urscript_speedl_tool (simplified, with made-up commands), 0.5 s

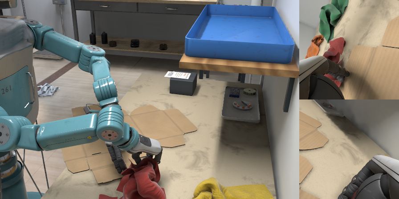R -13 587 766, -6 97 22, 98 2 20, 0, tips 13 33 124, 20 38 121, 6 46 125. L -91 598 825, 32 95 4, -5 -3 100, 96, tips 15 12 123, 22 -105 124, 4 -106 126. Base. Camera 621, 0 43 90, 100 1 0

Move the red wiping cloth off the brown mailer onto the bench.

right: speedl(in_tool([0.001, -0.014, -0.015, 0.00, 0.00, 0.00]), a=5)
right: rq_move(255)
right: set_thumb([0.000, 0.000, 0.000])
right: set_index([0.000, 0.000, 0.000])
right: set_middle([0.000, 0.000, 0.000])
left: speedl(in_tool([0.018, 0.027, 0.060, -0.03, 0.00, 0.01]), a=5)
left: rq_move(13)
left: set_thumb([0.000, 0.000, 0.000])
left: set_index([-0.002, 0.000, -0.001])
left: set_middle([0.000, 0.000, 0.000])
set_base([0.000, 0.000, 0.000])
